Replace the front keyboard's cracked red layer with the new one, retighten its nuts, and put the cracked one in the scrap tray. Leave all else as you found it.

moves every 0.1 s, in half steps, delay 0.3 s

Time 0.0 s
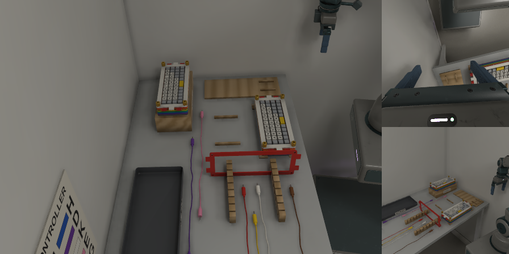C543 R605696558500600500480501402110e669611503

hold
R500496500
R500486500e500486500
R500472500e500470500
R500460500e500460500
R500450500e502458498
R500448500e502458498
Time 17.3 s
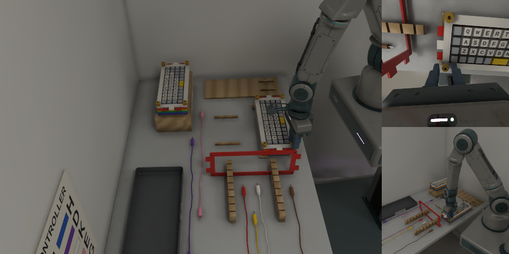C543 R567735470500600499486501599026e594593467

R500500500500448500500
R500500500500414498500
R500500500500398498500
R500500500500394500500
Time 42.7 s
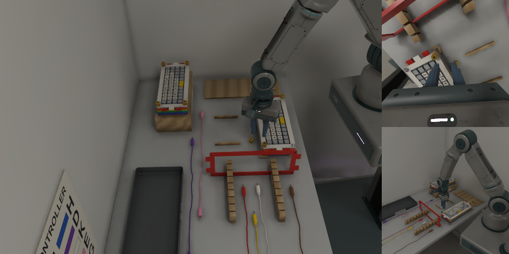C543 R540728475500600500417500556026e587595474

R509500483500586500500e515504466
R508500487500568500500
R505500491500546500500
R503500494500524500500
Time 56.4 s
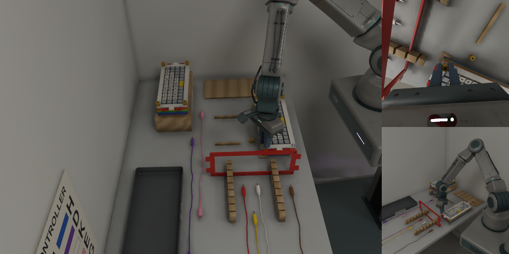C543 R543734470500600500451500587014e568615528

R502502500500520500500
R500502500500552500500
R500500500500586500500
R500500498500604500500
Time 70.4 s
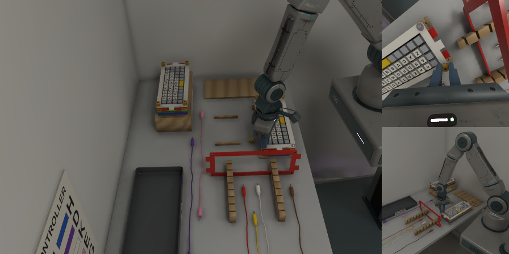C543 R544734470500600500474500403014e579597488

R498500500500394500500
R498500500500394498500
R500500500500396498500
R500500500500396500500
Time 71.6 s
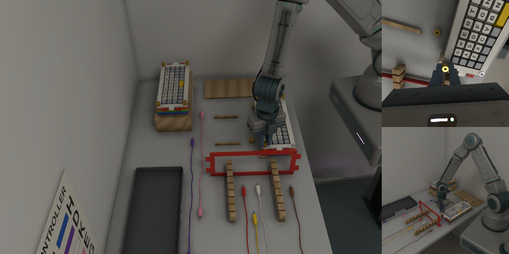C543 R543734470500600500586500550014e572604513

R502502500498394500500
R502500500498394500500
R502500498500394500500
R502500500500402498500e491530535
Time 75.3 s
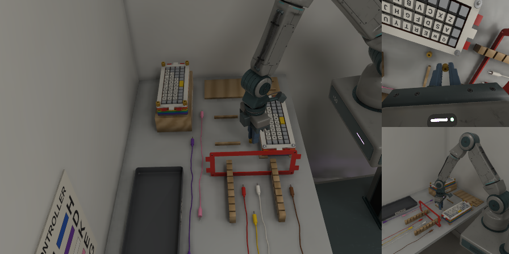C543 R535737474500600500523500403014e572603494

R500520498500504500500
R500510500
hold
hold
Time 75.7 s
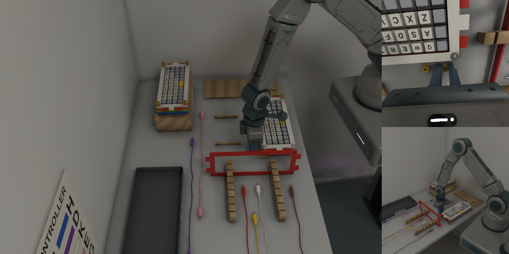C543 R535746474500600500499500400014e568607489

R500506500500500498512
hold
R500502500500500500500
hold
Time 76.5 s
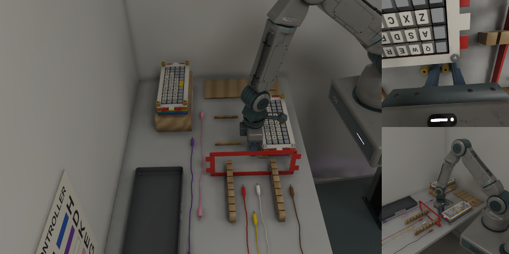C543 R535747475500600500498500400026e568608490

R500426500500548500500e547452507
R501414506500566500500e561444501
R504432525500586500500e553454498
R508462544500600500500e535472499
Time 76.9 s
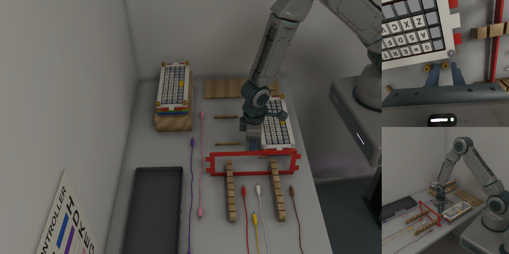C543 R534738475500600500478500402026e574602491

R509486560500606500500
R511498564500606500500
R512502565500606500500
R511500564502608502500
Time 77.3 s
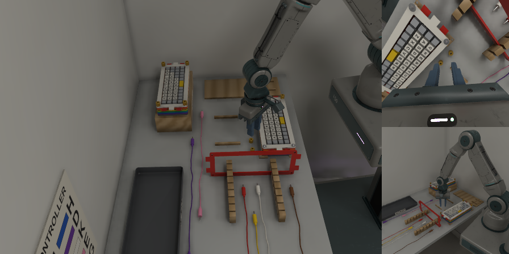C543 R536728483500600500420500440026e582595490

R512500567502608500500
R512500565500606500500
R512502567500606500500
R512502567500606500500
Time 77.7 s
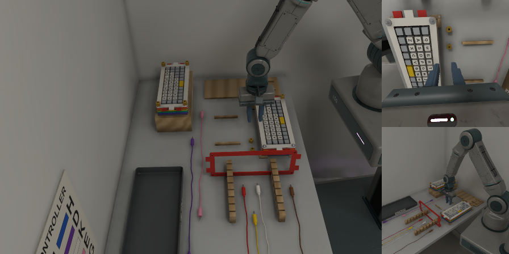C543 R538728495500600500400500506026e583594490

R512500565502606500500
R511500564502606500500e491506505
R511500564502606502500
R512502567500606502500
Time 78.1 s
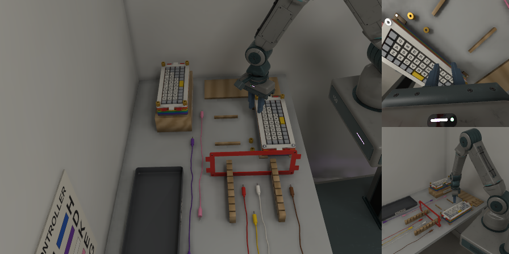C543 R541728511500600500442501582026e582595490

R513500561500602500500
R510500556500594500500
R508500544502572500500
R505500531502550500500
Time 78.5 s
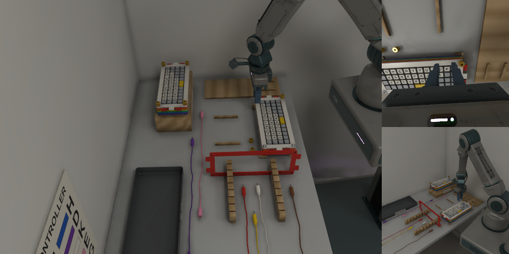C543 R543729525500600499517501599026e579597491

R504500515500526500500
hold
hold
hold
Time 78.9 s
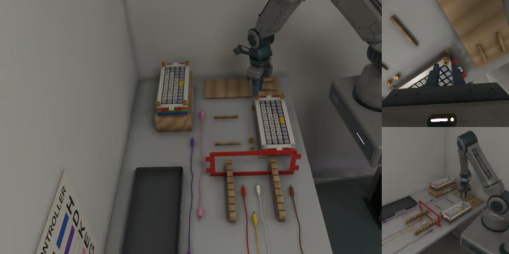C543 R544729531500600500554500584026e577599491

R498514500
R498526502
R498530502
R500526500
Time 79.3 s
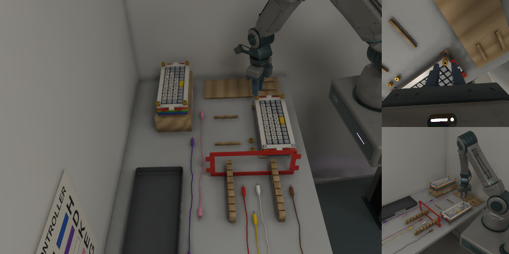C543 R544729532500600500554500584026e577599491

R500516500
hold
hold
hold
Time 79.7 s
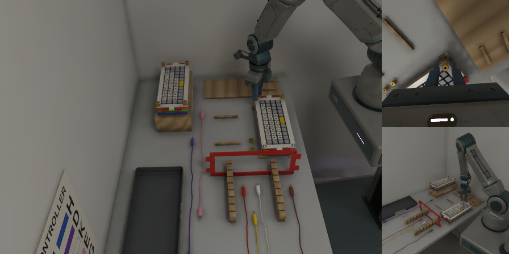C543 R544735532500600500554500584026e573603493

R500498500500494500474
R500500500500482500500
R500500500500448500500
R500500500500414498500
R500500500500398498500
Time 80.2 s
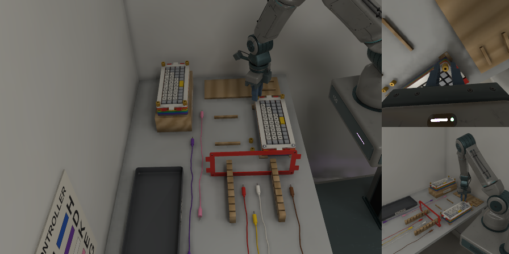C543 R544735532500600500551500586013e573602494

R500500500500394500500
R500500500500394500500
R500502500500394498500e515490545
R500502500500394498500
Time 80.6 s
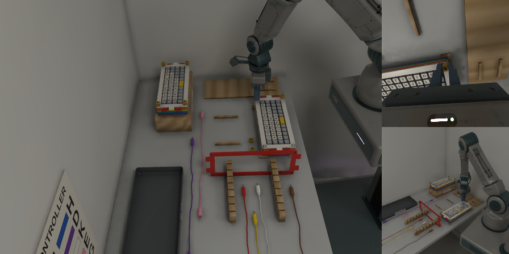C543 R544735532500600500492500600013e575600501

R500502500498394500500
R500502500498394500500
R500502500500394498500
R500502500500394498500
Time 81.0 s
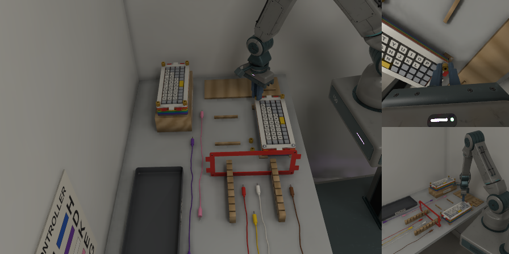C543 R544735532500600500423500564013e579598510

R500502500498394498500
R500502500498396498500
R500504500498396500500
R500504500500394500500
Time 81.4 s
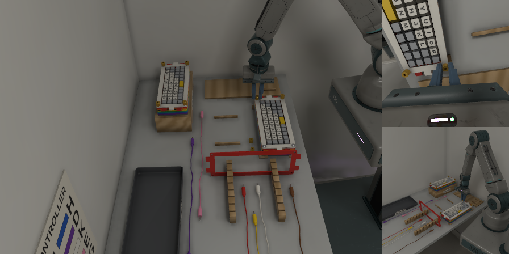C543 R544735532500600500400500500013e581598515

R498504500500394500500
R498504498498394498500
R498504498498394498500
R498504498500394500500
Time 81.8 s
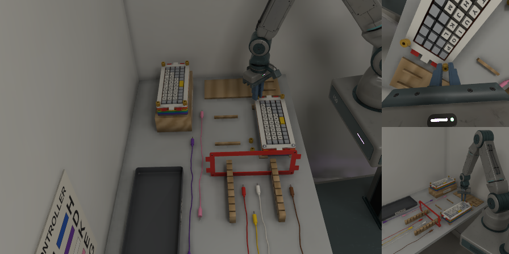C543 R544735532500600500436500423013e584598524

R498504498500394500500
R499504496498394500500
R499506496498394500500
R501506496498394500500e513514546
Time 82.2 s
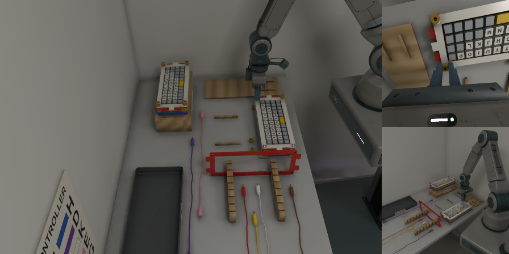C543 R544734532500600500509500400013e587599531

R501506494498394500500
R501506494498394498500
R501506494498394498500
R501506492498394498500
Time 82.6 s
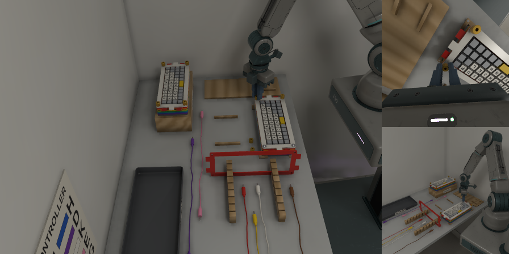C543 R544734532499600501577501436013e590601540

R501506492496396497500
R501506492496394497500
R503508492496394499500e515530549
R503508492496394499500e515532549
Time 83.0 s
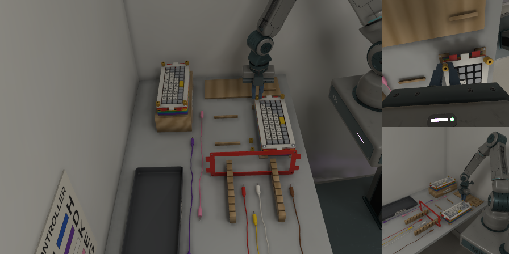C543 R544734533500600501600500500013e592603545

R503508490496394497500e514532545
R503508490496394497500e510534542
R503508490496402497500e508532538
R503508490496438497500e504522525
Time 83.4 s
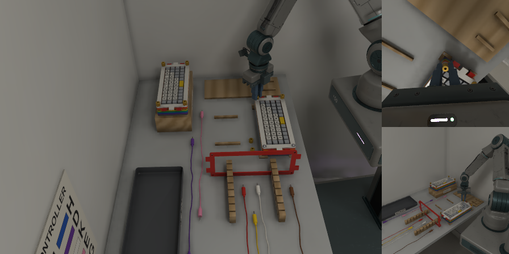C543 R544734533499600501564500577013e596609556

R503508492498476498500e500514512
Re497508506
hold
R503508492498502498513
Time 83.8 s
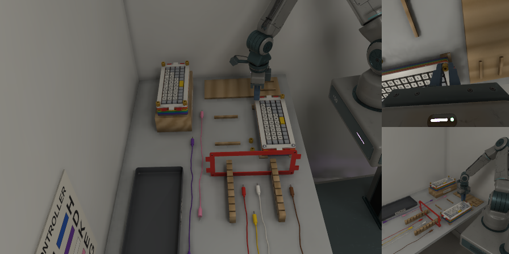C543 R544734533499600501512499599013e598613561

R503508492498508498500
R503506494498520500500
R502502498498554500500
R504500501500588500500
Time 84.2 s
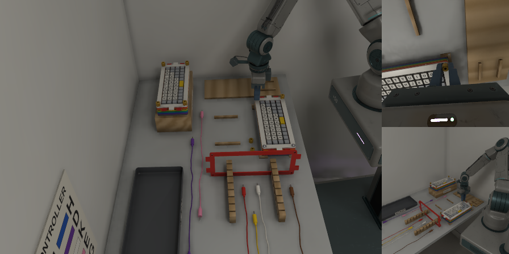C543 R544734532500600501512499599026e598613561

R500500502502604498500
R500498502502606498500
R500498500500606500500e487478466
R500500500500606500500
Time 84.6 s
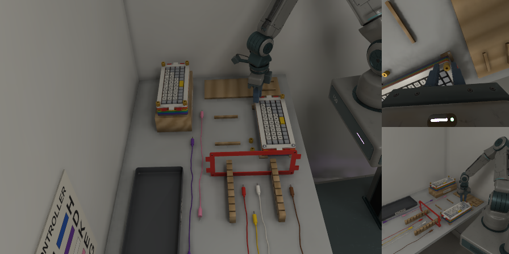C543 R544735532500600500555500584026e595609556

R500500500502606500500
R500500500502606500500
R500498500502606500500
R500498500500606500500
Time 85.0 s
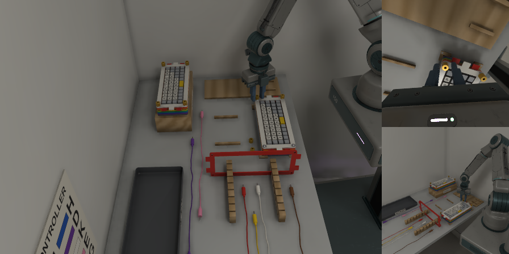C543 R544735532500600500598500520026e592604548

R498498500500606500500e489488468
R500500500500604500500
R500500502502604500500
R500500500502606500500
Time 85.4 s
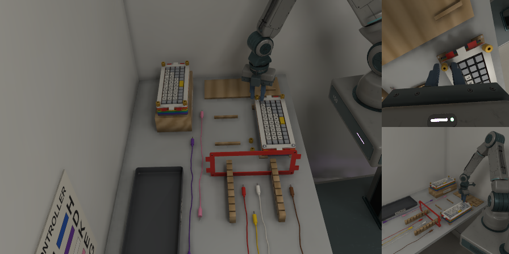C543 R544735532500600500588500453026e590601541

R500500500500606500500
R500498502500606500500
R500498502500606500500
R500500500500604500500
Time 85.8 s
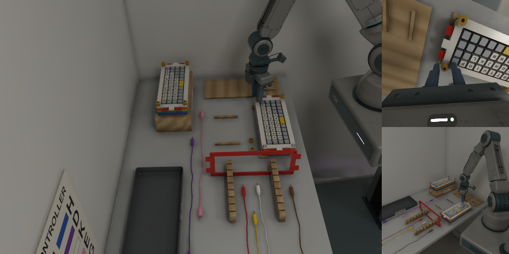C543 R544735532500600500520500402026e586599531

R500500500500604500500
R500500502502606500500
R500498500502606500500e490498470
R500498500500604500500
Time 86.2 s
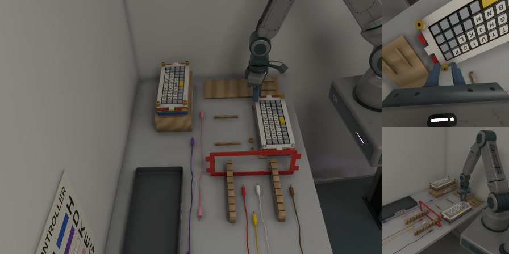C543 R544735532500600500445500417026e583598523

R500500502500606502500
R500500500502606502500
R500500500502604500500
R500500500500604500500
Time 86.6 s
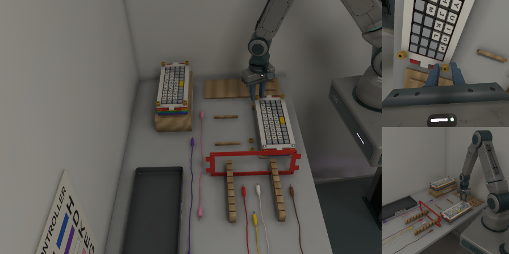C543 R544735532500600500404500471026e582598519

R500500502500606502500
R500498500500606502500
R500498500500604500500
R500500500500604500500
